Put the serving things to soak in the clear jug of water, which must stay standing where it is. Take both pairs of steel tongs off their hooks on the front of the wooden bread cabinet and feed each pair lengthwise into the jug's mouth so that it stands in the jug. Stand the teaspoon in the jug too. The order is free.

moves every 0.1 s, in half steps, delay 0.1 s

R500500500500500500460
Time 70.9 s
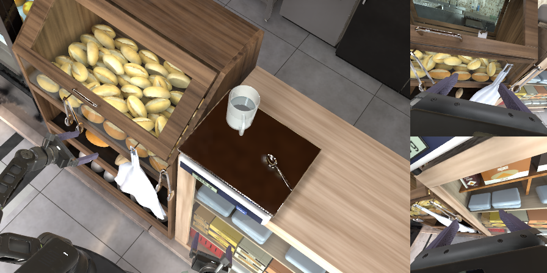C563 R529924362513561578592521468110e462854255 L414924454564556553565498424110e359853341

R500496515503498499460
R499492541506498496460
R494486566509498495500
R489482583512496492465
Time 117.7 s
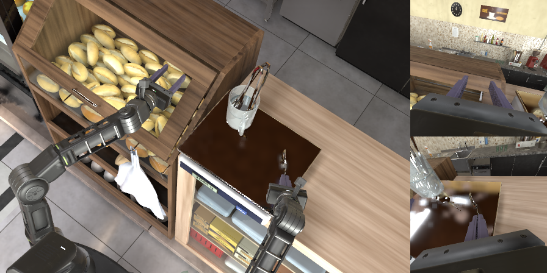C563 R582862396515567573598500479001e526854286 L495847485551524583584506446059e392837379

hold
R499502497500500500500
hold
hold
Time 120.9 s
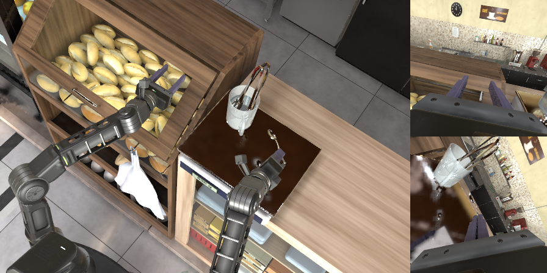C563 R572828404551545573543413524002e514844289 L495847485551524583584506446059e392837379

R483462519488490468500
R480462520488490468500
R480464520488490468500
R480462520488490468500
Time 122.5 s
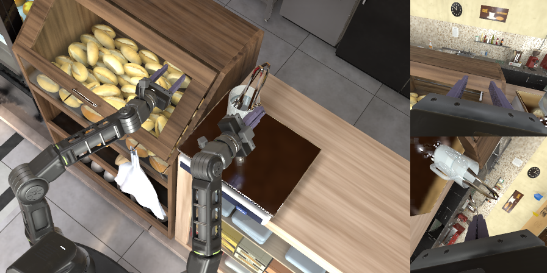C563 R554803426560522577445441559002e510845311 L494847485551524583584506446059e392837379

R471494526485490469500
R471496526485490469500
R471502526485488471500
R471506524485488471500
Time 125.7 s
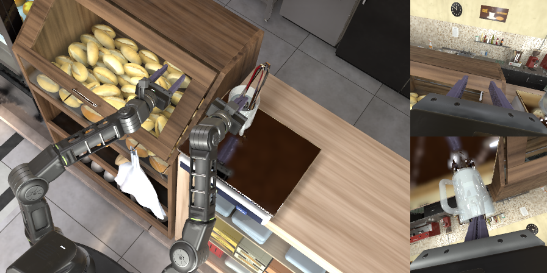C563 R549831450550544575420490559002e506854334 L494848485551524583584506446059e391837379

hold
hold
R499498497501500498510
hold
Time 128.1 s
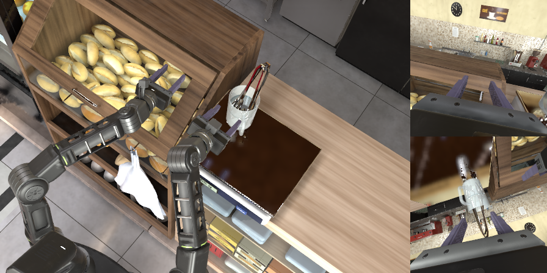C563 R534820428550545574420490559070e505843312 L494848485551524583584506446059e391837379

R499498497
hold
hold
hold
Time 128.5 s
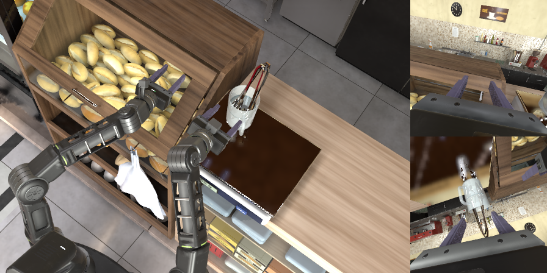C563 R534820428550545574420490559070e505843312 L494848485551524583584506446059e391837379

hold
hold
hold
hold
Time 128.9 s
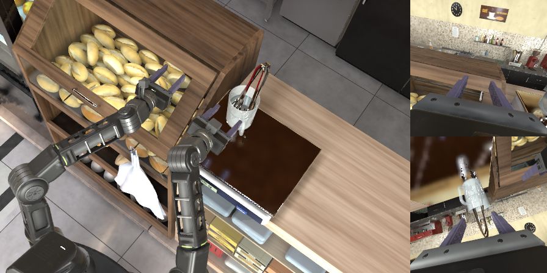C563 R534820428550545574420490559070e505843312 L494848485551524583584506446059e391837379

hold
hold
hold
hold
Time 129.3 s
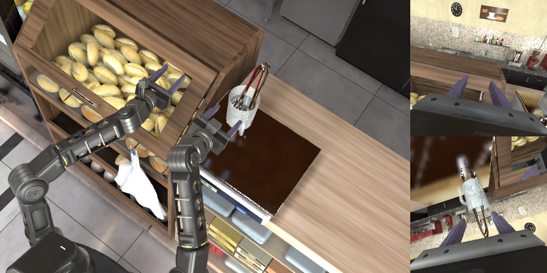C563 R534820428550545574420490559070e505843312 L494848485551524583584506446059e391837379

hold
hold
hold
hold
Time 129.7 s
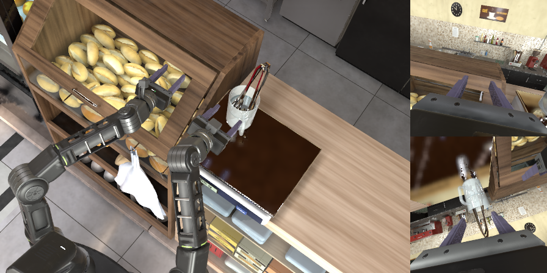C563 R534820428550545574420490559070e505843312 L494848485551524583584506446059e391837379

done
